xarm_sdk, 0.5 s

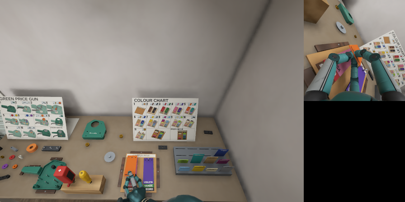R 324 -215 64, 86 -49 -17, -39 -83 41, 0, tips 0 -6 151, 8 5 152, -5 3 151. Base. Head -55 43. Camera 78 -68 841, 42 -60 -68, -82 -58 0
arm.set_servo_cartesian([323.8, -215.1, 64.1, 112.8, -63.5, 39.8])
arm.set_gripper_position(0)
arm.move_thumb(0.0, -5.7, 150.9)
arm.move_index(7.9, 4.5, 151.8)
arm.move_middle(-5.3, 3.1, 150.9)
base.move(0.0, 0.0, 0.0)
head.move(-54.7, 42.9)

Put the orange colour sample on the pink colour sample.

arm.set_servo_cartesian([325.2, -216.9, 52.5, 112.8, -63.5, 39.8])
arm.set_gripper_position(256)
arm.move_thumb(0.0, 23.3, 128.3)
arm.move_index(-29.7, -17.2, 114.2)
arm.move_middle(30.1, -17.0, 114.1)
base.move(0.1, 0.0, 0.0)
head.move(-54.6, 43.0)
